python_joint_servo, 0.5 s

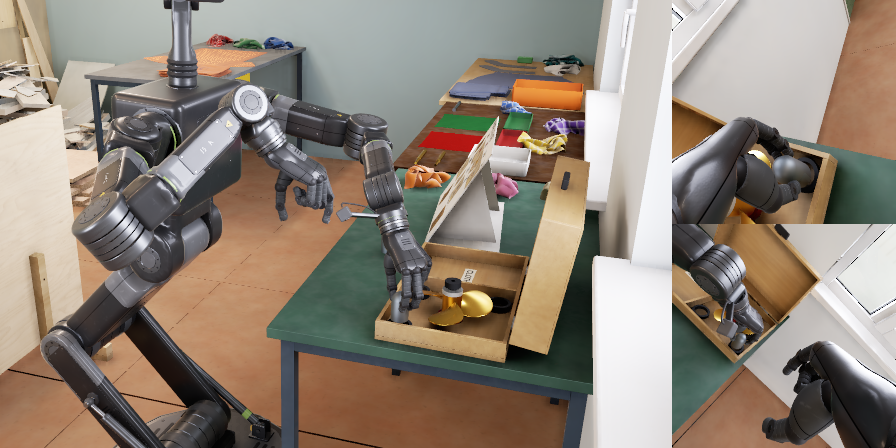R joints 71 63 -38 132 75 -96 45, 392 -238 1081, 0 0 -100, 97 23 0, 41, tips 15 8 124, 15 85 126, 6 43 74, -10 40 66, -21 39 60. L joints 83 8 -92 76 61 -52 35, 543 -105 876, 0 0 -100, -75 66 0, 29, tips 15 -24 124, 24 -67 126, 6 -68 125, -10 -43 56, -22 -42 51. Torso joints 284. Base. Camera 875 -1418 1556, -32 88 -36, 94 34 2
right.servo_j([1.246, 1.092, -0.668, 2.297, 1.314, -1.680, 0.790])
right.gripper.move(0.041)
right.move_thumb(0.015, 0.008, 0.124)
right.move_index(0.015, 0.085, 0.126)
right.move_middle(0.006, 0.043, 0.074)
right.move_ring(-0.010, 0.040, 0.066)
right.move_little(-0.021, 0.039, 0.060)
left.servo_j([1.445, 0.142, -1.608, 1.329, 1.065, -0.912, 0.611])
left.gripper.move(0.029)
left.move_thumb(0.015, -0.024, 0.124)
left.move_index(0.024, -0.067, 0.126)
left.move_middle(0.006, -0.068, 0.125)
left.move_ring(-0.010, -0.043, 0.056)
left.move_little(-0.022, -0.042, 0.051)
torso.move(0.284)
base.move(0.000, 0.000, 0.000)

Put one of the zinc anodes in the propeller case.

right.move_thumb(0.014, 0.008, 0.124)
left.servo_j([1.427, 0.137, -1.613, 1.318, 1.048, -0.898, 0.612])
left.gripper.move(0.014)
left.move_thumb(0.017, -0.042, 0.119)
left.move_index(0.022, -0.057, 0.123)
left.move_middle(0.006, -0.061, 0.123)
base.move(0.000, 0.000, 0.001)
